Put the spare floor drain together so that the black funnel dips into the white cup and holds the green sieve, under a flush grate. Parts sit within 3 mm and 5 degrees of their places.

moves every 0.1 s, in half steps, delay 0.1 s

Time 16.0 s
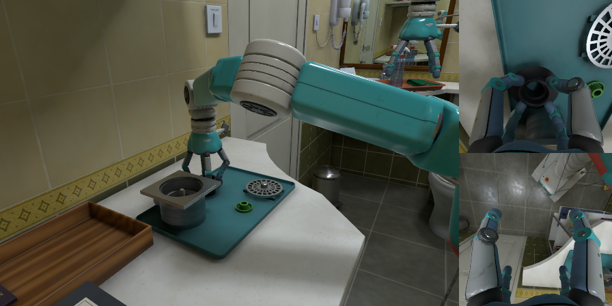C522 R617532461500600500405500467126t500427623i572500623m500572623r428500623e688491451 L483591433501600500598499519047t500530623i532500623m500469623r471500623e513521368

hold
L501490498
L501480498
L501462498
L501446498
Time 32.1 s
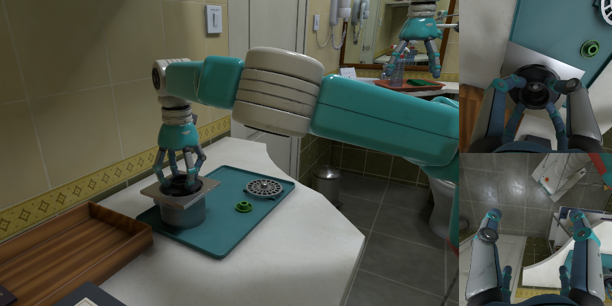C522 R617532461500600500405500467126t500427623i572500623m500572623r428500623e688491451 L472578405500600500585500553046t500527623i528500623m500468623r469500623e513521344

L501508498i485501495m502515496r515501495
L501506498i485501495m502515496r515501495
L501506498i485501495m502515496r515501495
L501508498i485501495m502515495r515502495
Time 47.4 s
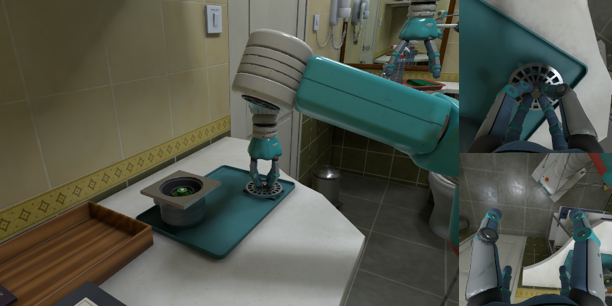C522 R617532461500600500405500467126t500427623i572500623m500572623r428500623e688491451 L519595432500600499577500564014t500514623i514500624m500487624r486500624e514518364

L501492498m500518489r518500490
L501480498t500488494i484500491m500518490
L500462500
L498444499
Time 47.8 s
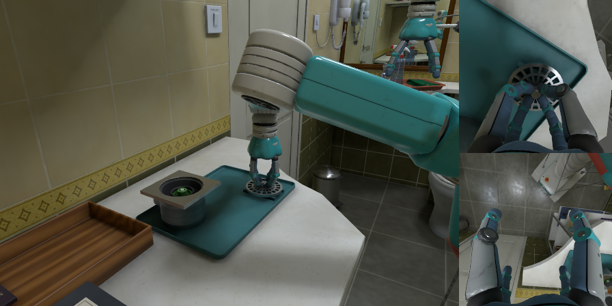C522 R617532461500600500405500467126t500427623i572500623m500572623r428500623e688491451 L519593432500600499577500564012t500514623i513500623m500488623r487500623e514517363

L490430493
L478422487
L462426478
L447440467
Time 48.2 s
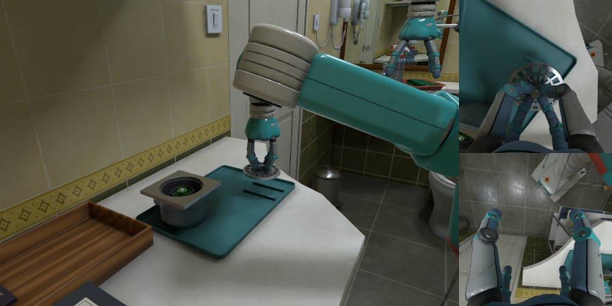C522 R617532461500600500405500467126t500427623i572500623m500572623r428500623e688491451 L516578430501600499577500564012t500514623i513500623m500488623r487500623e514515357

L433458460
L420478453500500503500
L416490450
L414494449
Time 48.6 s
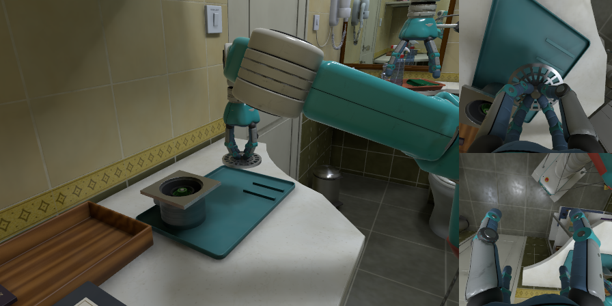C522 R617532461500600500405500467126t500427623i572500623m500572623r428500623e688491451 L500571421500600500577500564012t500514623i513500623m500488623r487500623e514518348

L414496449
L414498449
L420498453e501500491
L430502457
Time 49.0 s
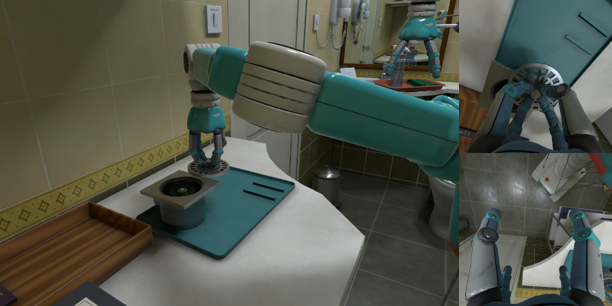C522 R617532461500600500405500467126t500427623i572500623m500572623r428500623e688491451 L482571410500600500577500564012t500514623i513500623m500488623r487500623e514520344

L449506468
L469516478
L487514491
hold
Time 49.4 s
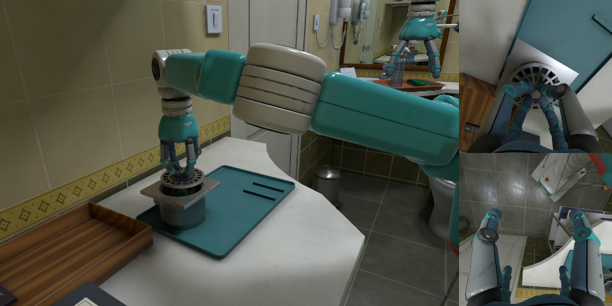C522 R617532461500600500405500467126t500427623i572500623m500572623r428500623e688491451 L472574404500600500577500564012t500514623i513500623m500488623r487500623e513521344

hold
hold
hold
L501496498
L500500497
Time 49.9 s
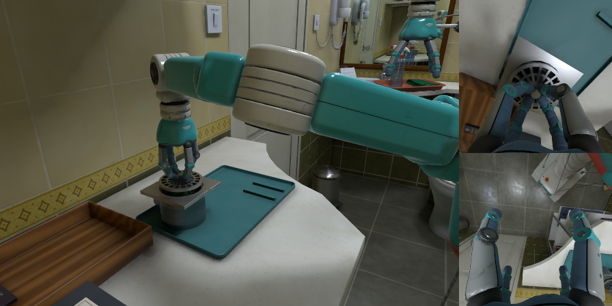C522 R617532461500600500405500467126t500427623i572500623m500572623r428500623e688491451 L472575404500600500577500564012t500514623i513500623m500488623r487500623e513521344

L500504497
L501506498
L501506498
L501506498i484501491r517501491
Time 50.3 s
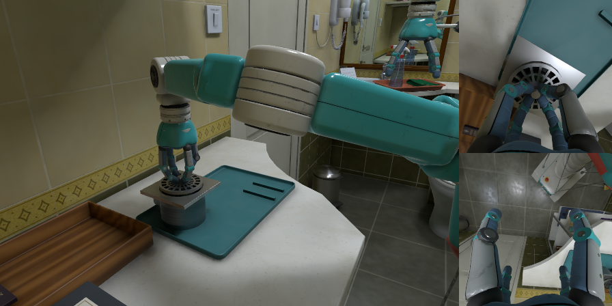C522 R617532461500600500405500467126t500427623i572500623m500572623r428500623e688491451 L471577404500600500577500564012t500514623i513500623m500488623r487500623e513521344

L501506498
L501506498
L501504498
L501500498
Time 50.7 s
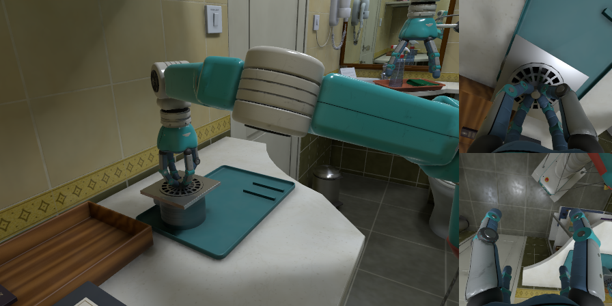C522 R617532461500600500405500467126t500427623i572500623m500572623r428500623e688491451 L471579404500600500577500564012t500514623i513500623m500488624r487500623e513521344

L501498498
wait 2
Lt500494497i492500496m500509495r509500496
L501496498t500499500i499500500m500501500r501500500
Lt500502500i501500500m500499500r499500500
L501494498t500503500i502500500m500497500r497500500
L501486498t500504499i503500499m500497499r496500499
L501474498t500507499i508500499m500490499r491500499
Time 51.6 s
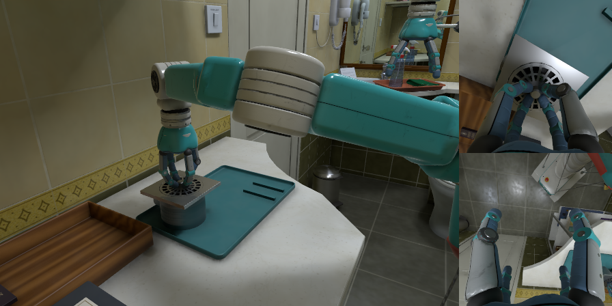C522 R617532461500600500405500467126t500427623i572500623m500572623r428500623e688491451 L472578404500600500577500564018t500516623i516500623m500485624r485500624e513521344

L504454498t500515500i516500500m500484500r484500500
L510434497m500485500
L521424495
L530424492
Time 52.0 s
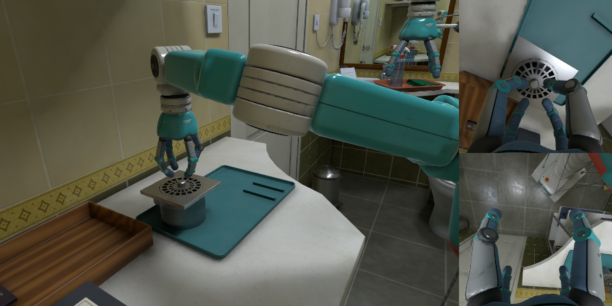C522 R617532461500600500405500467126t500427623i572500623m500572623r428500623e688491451 L473567404500600500577500564045t500530623i529500623m500472623r472500623e514520343

L527440493
L522462493
L512482496
hold
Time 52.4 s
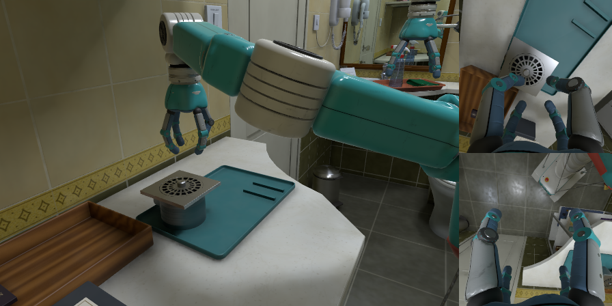C522 R617532461500600500405500467126t500427623i572500623m500572623r428500623e688491451 L479556403500600500577500564050t500532623i532500623m500469623r469500624e514519341

hold
hold
hold
hold
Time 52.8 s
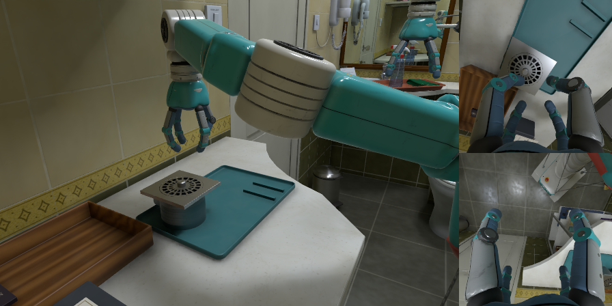C522 R617532461500600500405500467126t500427623i572500623m500572623r428500623e688491451 L479556403500600500577500564050t500532623i532500623m500469623r469500624e514519341

hold
hold
hold
hold
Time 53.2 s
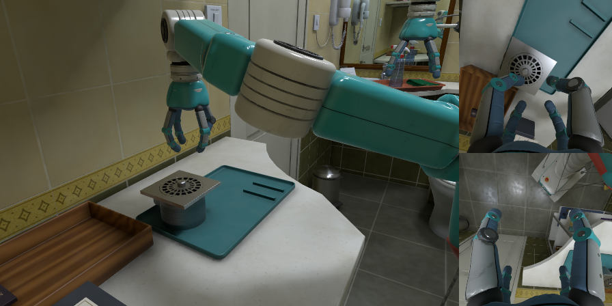C522 R617532461500600500405500467126t500427623i572500623m500572623r428500623e688491451 L479556403500600500577500564050t500532623i532500623m500469623r469500624e514519341

hold
hold
L501496498
done
